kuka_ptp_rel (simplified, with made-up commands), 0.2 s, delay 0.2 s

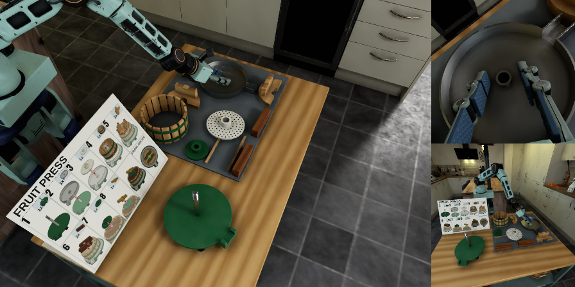R joints -34 61 -10 84 111 26 56, 649 423 916, 42 58 -69, 81 -59 0, 46. Torso joints 449. Base. Camera 951 -506 1867, -19 53 -82, 94 33 0

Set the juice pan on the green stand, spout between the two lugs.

PTP_REL {A1 0.02, A2 0.02, A3 0.03, A4 -0.04, A5 -0.06, A6 -0.01, A7 0.07}
GRIP(0.0)
